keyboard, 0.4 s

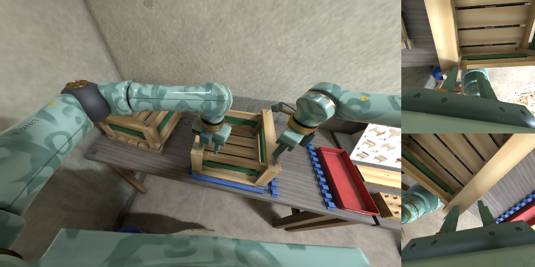R 283 408 260, 0 100 0, 72 0 69, 44. L 32 409 271, -1 100 0, 87 0 -49, 44. Base. Camera 1435, 0 77 64, 100 0 0

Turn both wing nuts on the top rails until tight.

R> d12 s27 q12 L> a23 f1 s20 q12 x1
